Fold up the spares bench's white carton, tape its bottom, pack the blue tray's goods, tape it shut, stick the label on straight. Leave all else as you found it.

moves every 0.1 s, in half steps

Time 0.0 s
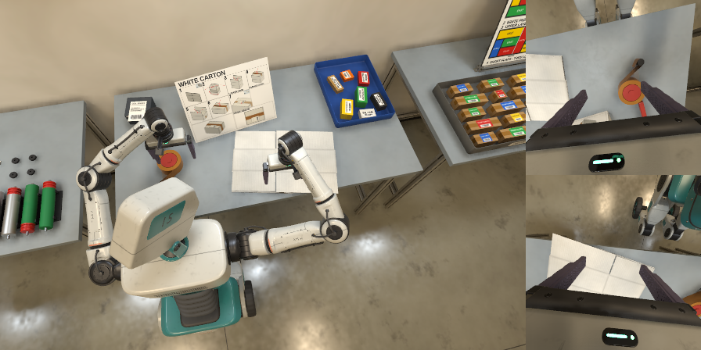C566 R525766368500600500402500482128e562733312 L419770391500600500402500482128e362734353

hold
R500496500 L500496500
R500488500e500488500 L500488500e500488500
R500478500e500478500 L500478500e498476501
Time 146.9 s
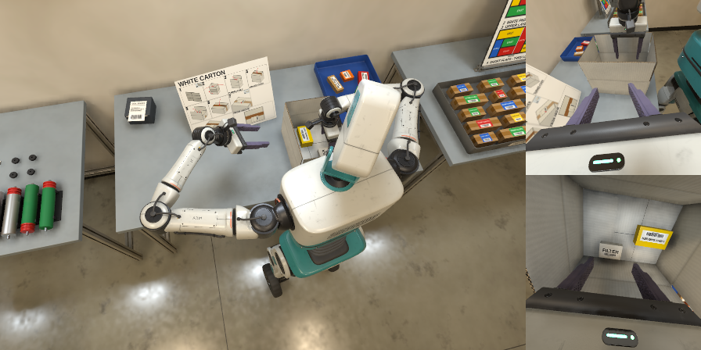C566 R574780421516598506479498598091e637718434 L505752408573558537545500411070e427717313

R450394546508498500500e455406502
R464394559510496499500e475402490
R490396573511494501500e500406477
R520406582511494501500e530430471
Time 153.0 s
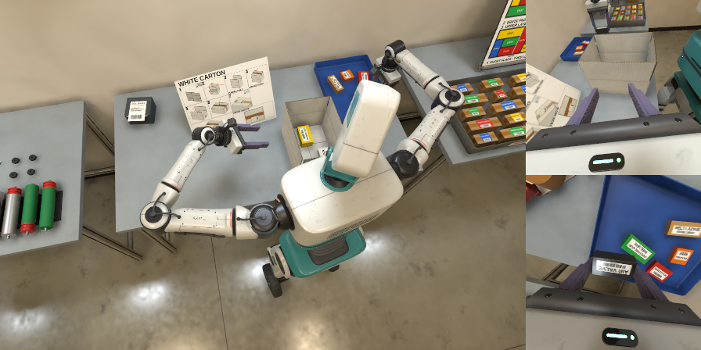C566 R640781486512599504463501593089e666712418 L505752408573558536545500411070e427717313

R419418428495496505500
R417424423495498503500
R415428421495498503500
R412434418
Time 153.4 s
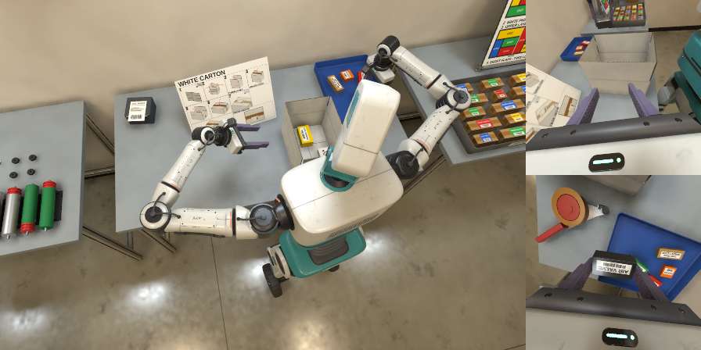C566 R622764470509600502462501592089e668708415 L505752408573558536545500411070e427717313

R409438417497500503500e484472509
R409444415e476466512
R408450413e469466516
R407456409496502501500e460466521
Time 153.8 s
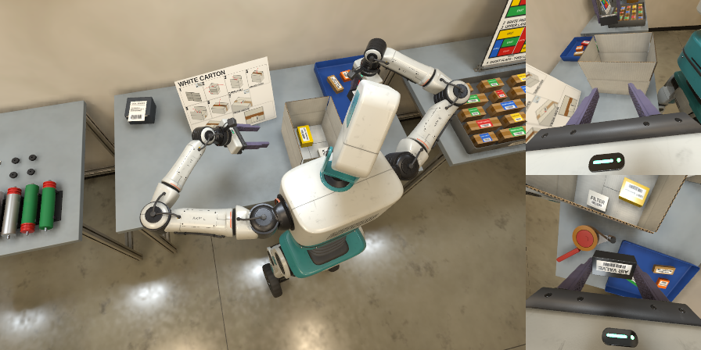C566 R604753453509600502462502592089e664702418 L505752408573558536545500411070e427717313

R405462407e450462524
R406474405498504499500e443460526
R406488405499506498500e432460526
R413512405501510498500e426466526
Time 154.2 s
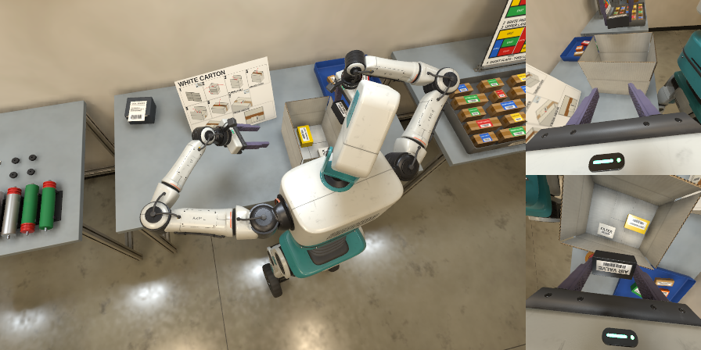C566 R582748431510599502466502594089e651693423 L505752408573558537545500411070e427717313

R424542409501514496500e422478527
R452582430503514495500e436500525
R482612457503514495500e461528525
R510624485501514496500e487544520
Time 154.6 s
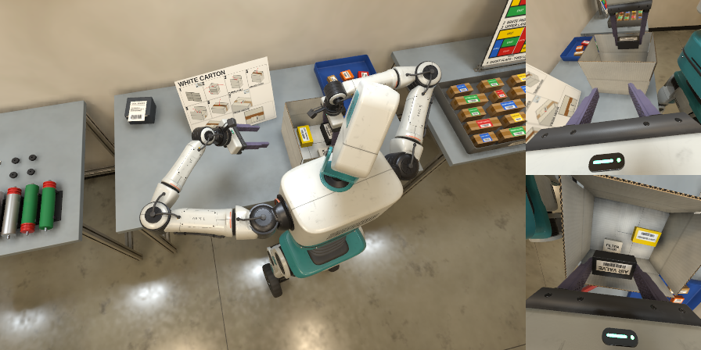C566 R574767418516599504476500597089e637692429 L504753408573558537545500411070e427717313

R526622503501510496500e502552516
R518614506e502554516
R506602500e491548515
R499586498e485540512
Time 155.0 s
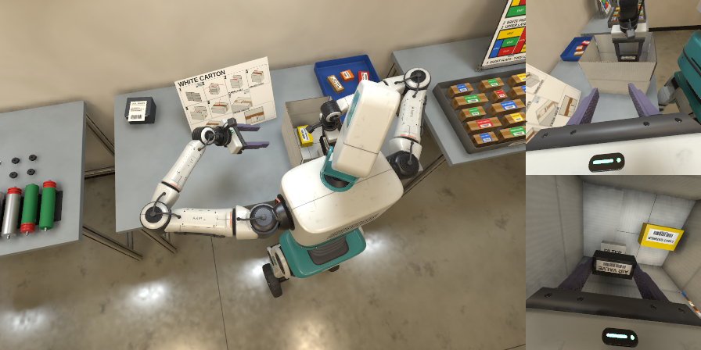C566 R578792419518598503479501598089e636704432 L505752408573558537545500411070e427717313

R498572499
R500556500
R502540499
R500520500
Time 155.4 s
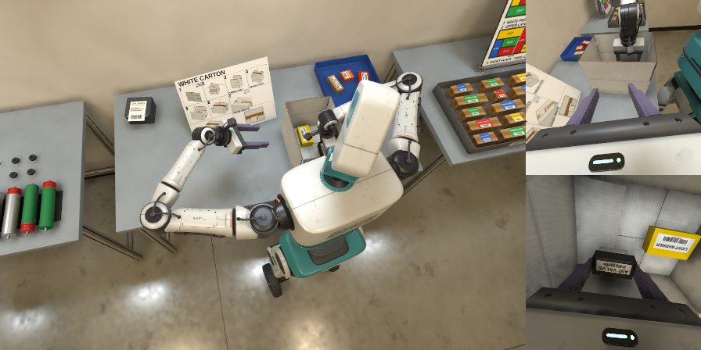C566 R577803419517598503479500598089e634711434 L505752408573558537545500411070e427717313

hold
R500500500
hold
R500500500500500500514
R500500500500500500513
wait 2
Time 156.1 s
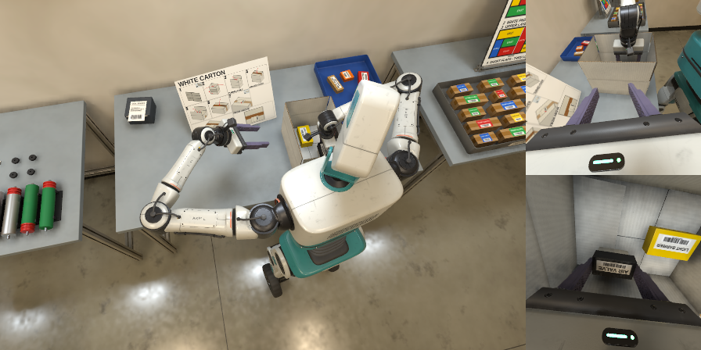C566 R577804419517598503479500598097e634711434 L504752408573558537545500411070e427717313

hold
hold
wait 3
R500496500
R500488500
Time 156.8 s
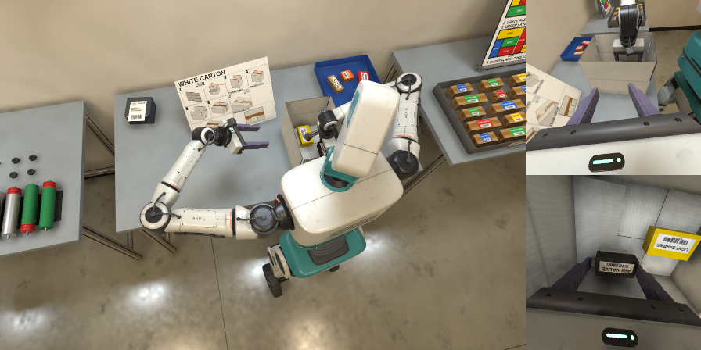C566 R577803419517598503479500598102e634711434 L505752408573558537545500411070e427717313

R500458500
R500426500
R500404500
R498392499e512442484
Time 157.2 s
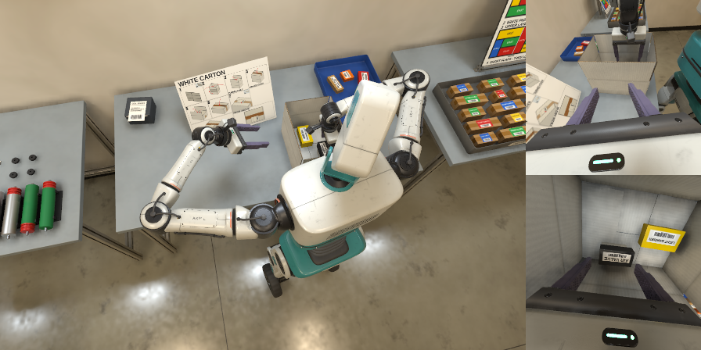C566 R577789419517599504479500598102e637704432 L505752408573558537545500411070e427717313

R485386498501500502500e504438482
R474384503502502506500e502446483
R486384526504512507500e517456479
R508390554507528511500e540466473
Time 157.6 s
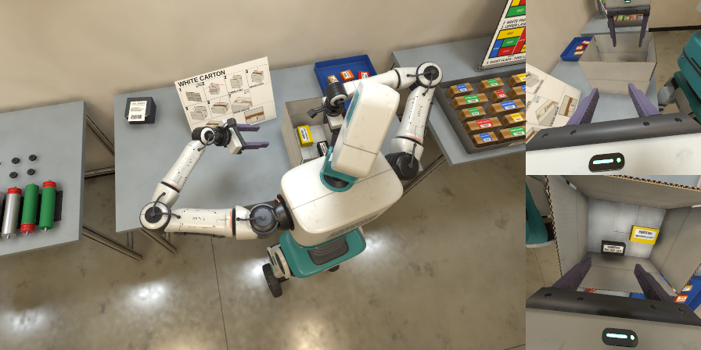C566 R574763421513599505482497598102e640692428 L504752408573557537545500411070e427717313

R537414577509552512500
R560440594509570512500
R573466605509572512500
R578484607509568510500
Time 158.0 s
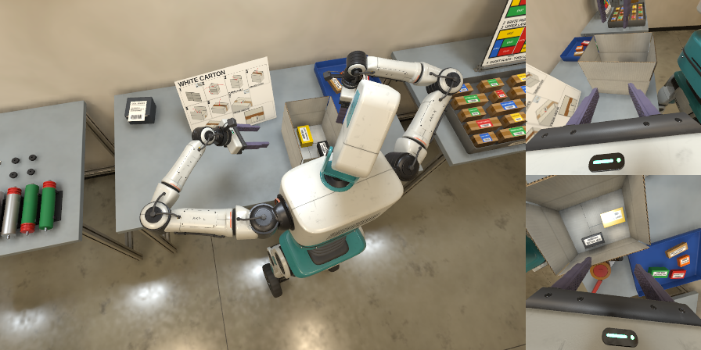C566 R583749438506600507522492597102e655693421 L505752408573557537545500411070e427717313

R580500607508564508500
R582514606508562508500e540524479
R582526606506560509500e531522484
R582534604506558507500e522524490
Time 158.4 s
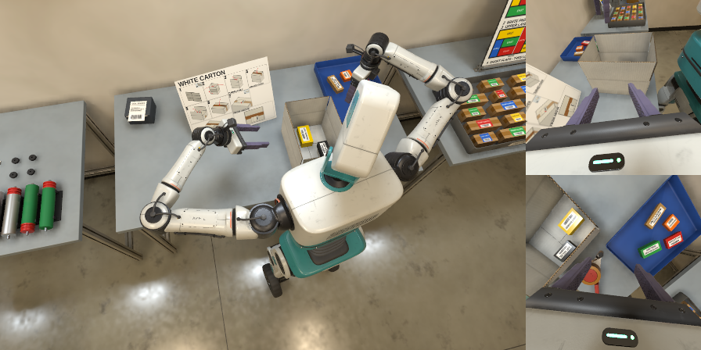C566 R603750463502600510570492571102e663698417 L504752408573558537545500411070e427717313

R579546603508558506500e514524496
R576558600508558506500e507524502
R571568597508558506500e498524509
R566578592508560508500e491524515
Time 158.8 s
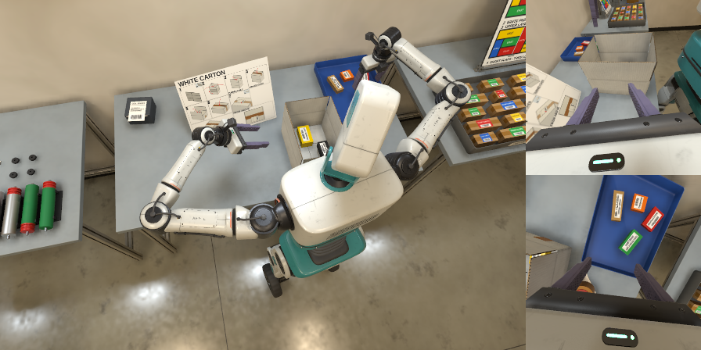C566 R620762485501599512594495534102e665703417 L505752408573558537545500411070e427717313

R556590585508560508500
R545602577508558506500
R531604562507542504500
R519600547507522502500
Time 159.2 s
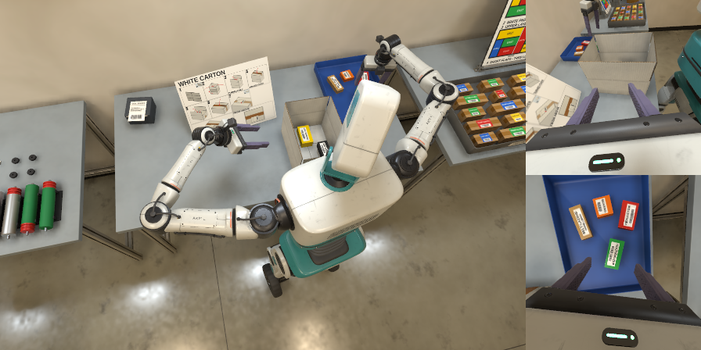C566 R630783501501599515600500493102e660710422 L504753408573558537545500411070e427717313

R507590527
R501574510504502499500
R499542502
R500514500
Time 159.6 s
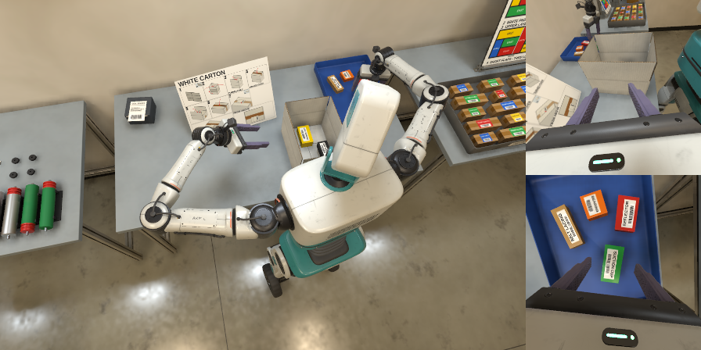C566 R631798505502599517599500489102e657716425 L505752408573558537545500411070e427717313

hold
hold
R499508498500500500478
R497514497
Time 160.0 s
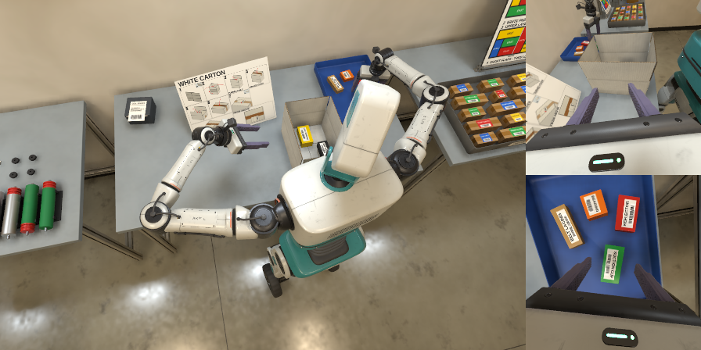C566 R631798504502598518599500490102e658716424 L505752408573558537545500411070e427717313

R499512496
R499508498
R500524500
R500544500
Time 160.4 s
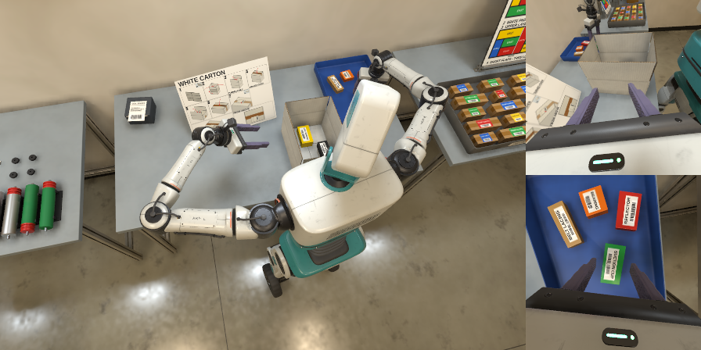C566 R631802504502598518599500490080e657717425 L505752408573558537545500411070e427717313

R500544500
R500530500
R500514500
hold
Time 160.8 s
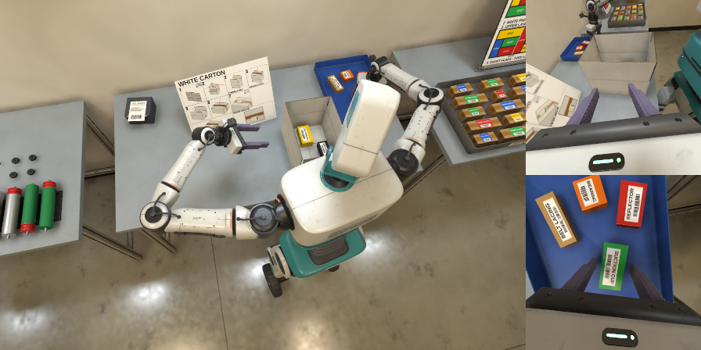C566 R631809504502598517599500490080e656720425 L505752408573558537545500411070e427717313

hold
R500500500500500500460
R500500500500500500460
R500500500500500500460
hold
R500500500500500500460
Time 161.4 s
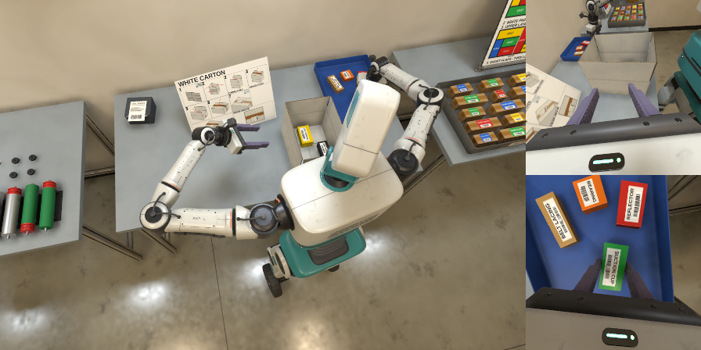C566 R631809504502598518599500490055e656720425 L505752408573558537545500411070e427717313

R500500500500500500460
R500500500500500500490
R500500500500500500490
R500500500500500500490
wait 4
R499464498e503478497 Le501500502
R500426494
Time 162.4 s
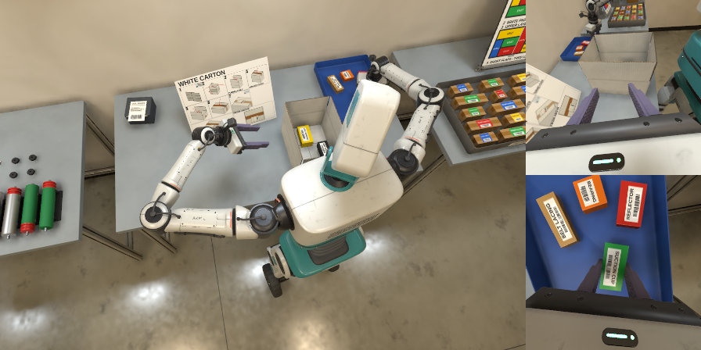C566 R631806504502598518599500490048e657718425 L505753408573558536545500411070e427717313

R499402471498498501500
R494396448499496502500
R489392435499494502500
R480392425497494503500
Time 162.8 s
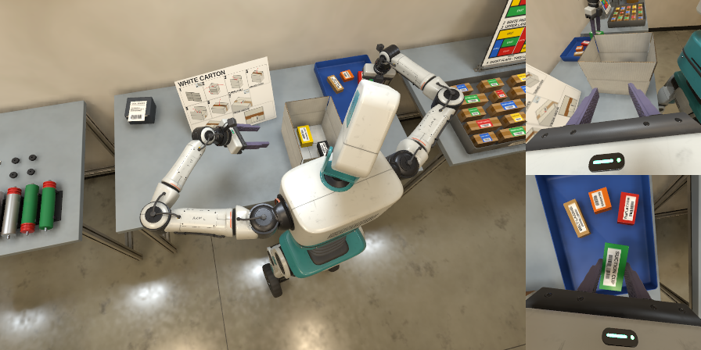C566 R630784494500598518600501492048e667711417 L505752408573557536545500411070e427717313

R470394419497494503500
R463400417497494503500
R454406413497494503500
R445412411496494501500
